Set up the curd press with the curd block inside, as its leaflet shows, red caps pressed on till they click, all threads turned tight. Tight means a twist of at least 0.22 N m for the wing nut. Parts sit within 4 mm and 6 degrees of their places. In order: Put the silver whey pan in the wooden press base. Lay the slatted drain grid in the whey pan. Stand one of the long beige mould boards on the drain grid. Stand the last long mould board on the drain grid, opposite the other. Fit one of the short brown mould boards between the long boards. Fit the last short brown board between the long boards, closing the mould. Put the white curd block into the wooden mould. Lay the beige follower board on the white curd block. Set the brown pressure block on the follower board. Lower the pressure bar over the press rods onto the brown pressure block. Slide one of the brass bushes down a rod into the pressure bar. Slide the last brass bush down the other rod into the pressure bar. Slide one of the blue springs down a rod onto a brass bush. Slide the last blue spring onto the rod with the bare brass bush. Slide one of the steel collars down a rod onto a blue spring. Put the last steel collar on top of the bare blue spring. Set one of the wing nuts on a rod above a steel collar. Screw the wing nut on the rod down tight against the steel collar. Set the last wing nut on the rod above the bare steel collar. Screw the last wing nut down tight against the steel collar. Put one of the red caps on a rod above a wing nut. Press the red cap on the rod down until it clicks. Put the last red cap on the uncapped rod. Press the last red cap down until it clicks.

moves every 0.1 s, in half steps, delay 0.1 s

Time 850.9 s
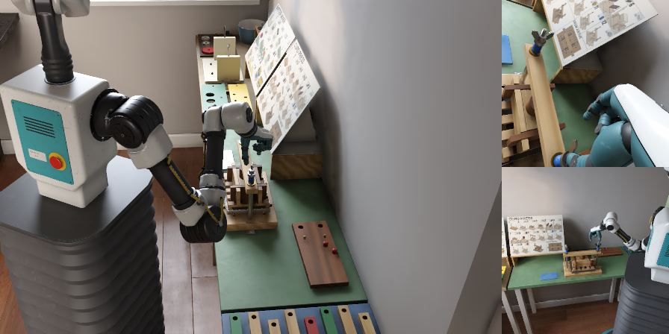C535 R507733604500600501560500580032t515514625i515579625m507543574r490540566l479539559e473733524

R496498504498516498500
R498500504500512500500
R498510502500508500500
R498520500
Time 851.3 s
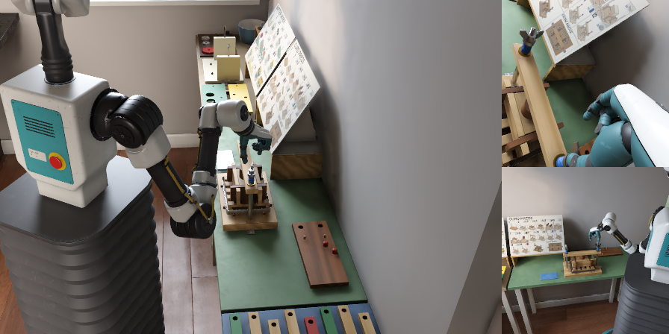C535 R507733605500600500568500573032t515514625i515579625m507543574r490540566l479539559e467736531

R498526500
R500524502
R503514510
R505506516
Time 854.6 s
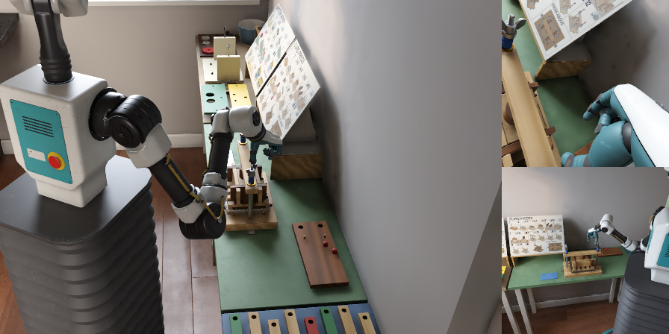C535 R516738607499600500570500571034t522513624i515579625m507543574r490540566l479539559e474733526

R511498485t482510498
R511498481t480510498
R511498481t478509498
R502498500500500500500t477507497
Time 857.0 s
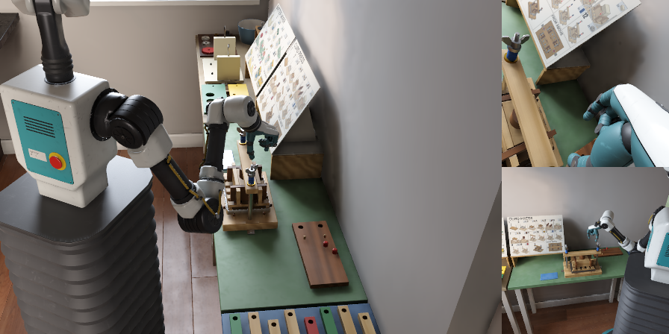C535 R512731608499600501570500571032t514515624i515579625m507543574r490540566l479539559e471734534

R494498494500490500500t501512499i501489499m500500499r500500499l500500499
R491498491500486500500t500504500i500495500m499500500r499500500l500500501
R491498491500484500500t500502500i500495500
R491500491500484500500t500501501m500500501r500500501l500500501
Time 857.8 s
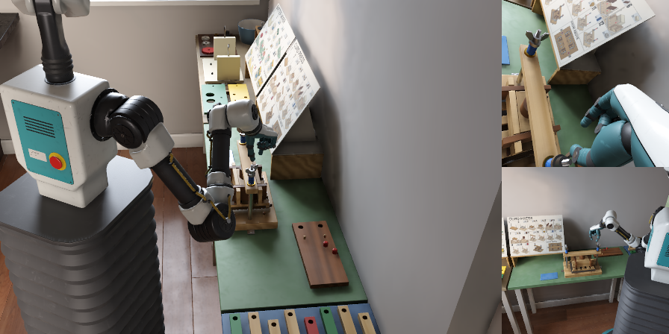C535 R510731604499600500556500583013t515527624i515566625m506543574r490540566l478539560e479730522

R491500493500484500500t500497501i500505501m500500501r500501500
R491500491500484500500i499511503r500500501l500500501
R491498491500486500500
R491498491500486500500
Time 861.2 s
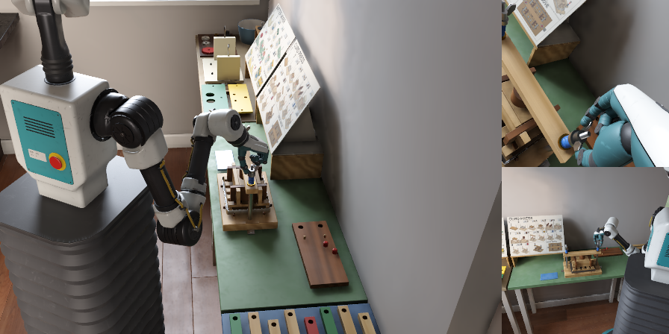C535 R506739598499600500581500559016t507525624i515568625m506543575r490540566l479539560e460738525

Rt514503500
Rt514504500
hold
R496496504500496500500t515505499i499498499
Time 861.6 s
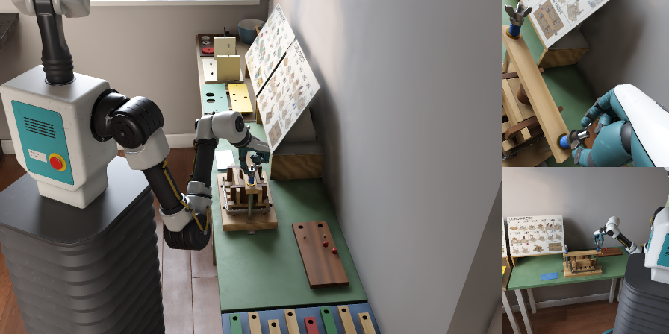C535 R506738597500600500576500565016t511525624i515568626m506543575r490540566l479539560e463737522

R496496504500486500500t516505499
R496494504500474498500i499497499
R496492504500464498500t515505499
R494480506502464500500t514505499i499497500
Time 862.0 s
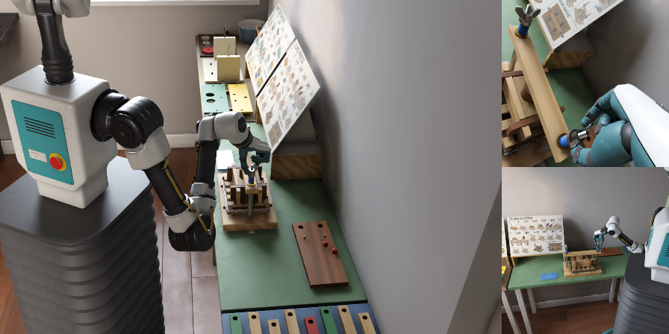C535 R506738597500600500569500573015t514525625i515568625m507543575r490540566l479539560e468735518

R494464506502468500500
R492456507502478500500t510506498
R492458507t507506498i500501500
R494476506500496502500t495500500
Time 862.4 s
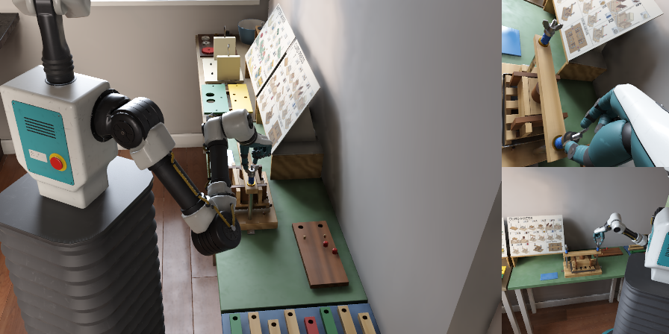C535 R506733597501600500550499586010t527529624i515565625m507543575r490540566l479539560e486722506

Rt489497501
Rt489496501i500501500
hold
hold
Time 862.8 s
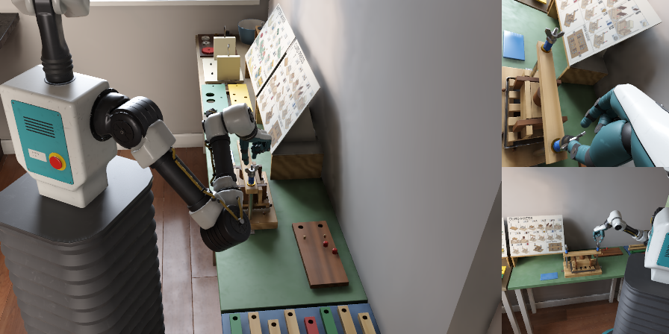C535 R506731598500600500549500587012t518528624i515567625m506543575r490540566l479539560e489720505

hold
hold
R498496504
hold
R498498504
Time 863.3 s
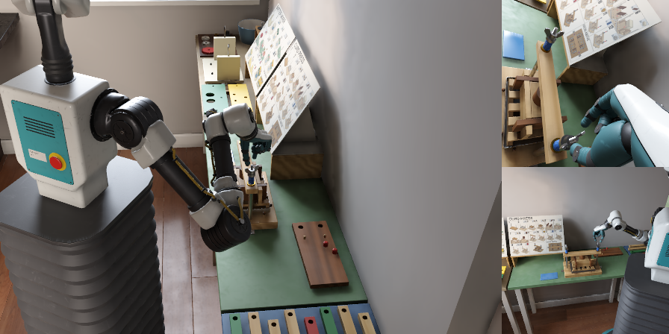C535 R506731598500600500550500587014t515527624i515567625m506543575r490540566l479539560e489720505

hold
hold
hold
R517492511500504498500t500501500i500499500
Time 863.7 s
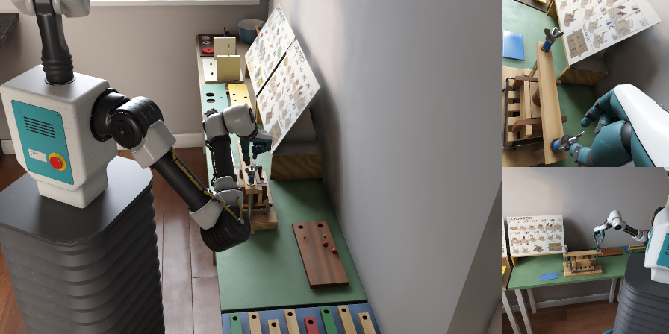C535 R506731598500600500550500587014t515527624i515567625m506543575r490540566l479539560e489720506

R539492517500506500500
R565504513500510500500
R584524502500514500500
R589546484500516500500
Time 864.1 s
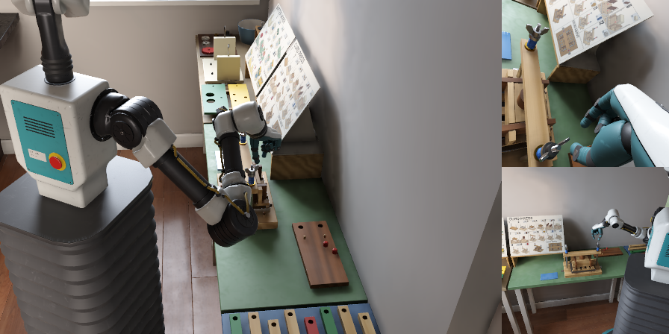C535 R515731600500600500554500584013t515527624i515566625m506543575r490540566l479539560e493717506

R584560470500516500500
R575570461500516498500
R569576457500516498500
R565576455502516498500
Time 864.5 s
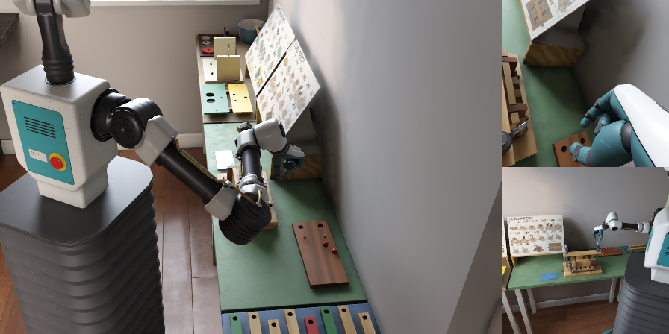C535 R534746593500600500564500577012t515527624i515566625m506543575r490540566l479539560e500703495

R565578451502516498500
R565578449500516498500
R563578449500516500500
R563576449500516500500
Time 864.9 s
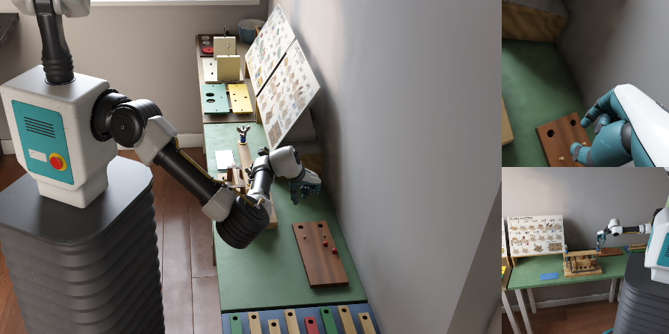C535 R546760584500600500571500570012t515527624i515566625m506543575r490540566l479539560e499702492

R563574449500516500500
R563568453500514498500
R559560458500514498500
R548544467500510498500
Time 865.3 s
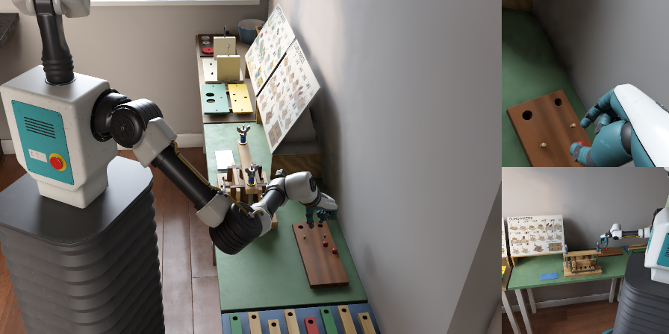C535 R561776573500600500579500562012t515527624i515566625m506543575r490540566l479539560e494710494

R535526480500508498500
R519510491
hold
hold
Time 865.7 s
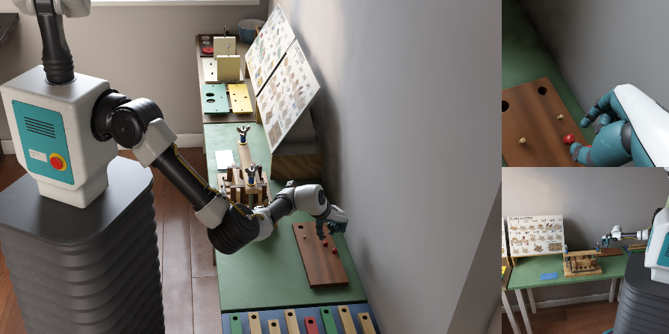C535 R566780570500600500581500559012t515527624i515566625m506543575r490540566l479539560e493712497

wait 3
R498496500
hold
hold
R498510500
R498524502
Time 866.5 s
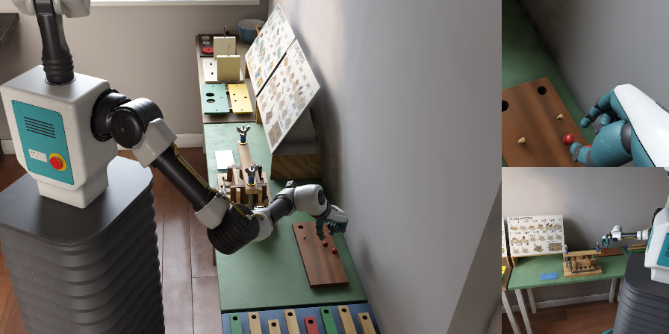C535 R566780570501600500581499559012t515527624i515566625m506543575r490540566l479539560e493712496

R498532502500500502500
R500528502
R498524502
R496520500
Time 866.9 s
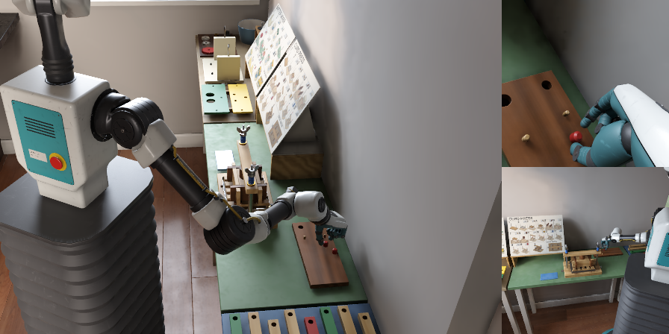C535 R566787570499600500581500559012t515527624i515566625m506543575r490540566l479539560e490717501

R498510500
hold
R498498502
hold
Rt499504500i500495500
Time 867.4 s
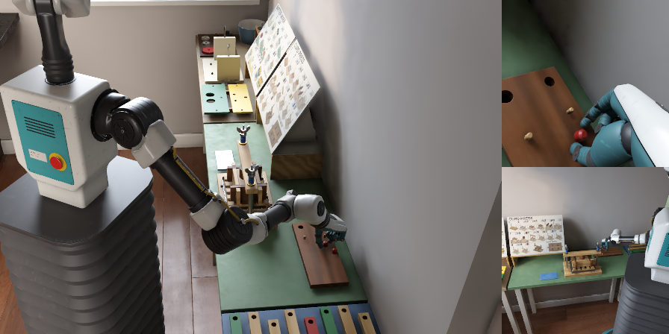C535 R566789570500600500581500559012t515527624i515566625m506543575r490540566l479539560e490718502

hold
Rt500504500
Rt500504500i501495500
Rt500504500i500495500
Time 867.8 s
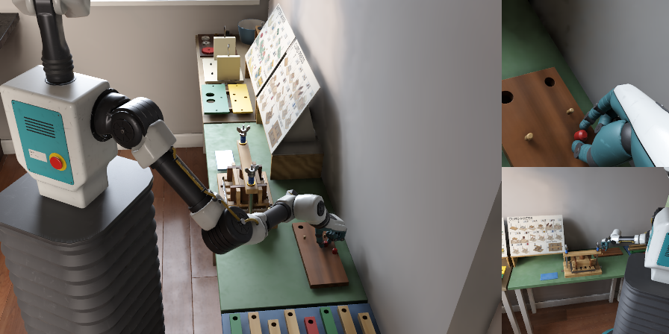C535 R566789570500600500581500559006t515531624i515562625m507543575r490540566l479539560e490718502

Rt500504500i501495500
Rt500501500i500497499
Rt501505498i501493497m500500498r500500499l500500499
Rt501510497i502489496m500500497r500500497l500500497
